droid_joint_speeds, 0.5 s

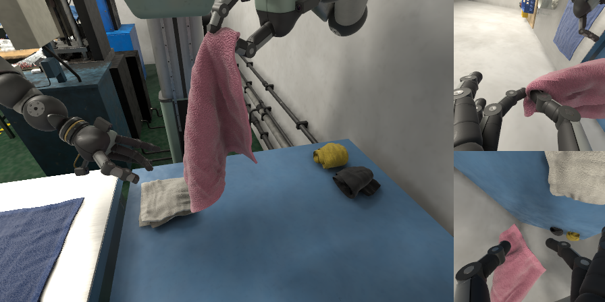R joints 46 65 -91 111 -2 3 -65, 491 -121 1024, 43 76 -49, -88 24 -41, 54, tips 0 -39 145, 23 103 129, 0 33 147, -23 102 129. L joints 32 48 -23 119 -48 3 66, 560 63 1309, 41 -88 -23, -10 21 -97, 1, tips 0 9 145, 23 -78 145, 0 -9 148, -23 -77 145. Torso joints 935. Base. Camera 904 4 1378, -77 14 -62, 19 98 -2

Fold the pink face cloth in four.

[0.09, -0.20, 0.08, -0.52, -0.23, 0.79, 0.33, 0.60, 0.000, 0.005, 0.000, 0.000, 0.001, 0.000, 0.000, 0.006, 0.001, 0.000, 0.002, 0.000, 0.02, 0.02, 0.02, -0.03, -0.03, 0.15, -0.02, 1.00, 0.000, 0.000, 0.000, 0.000, 0.000, 0.000, 0.000, 0.000, 0.000, 0.000, 0.000, 0.000, 0.000, 0.000, 0.000, 0.000]
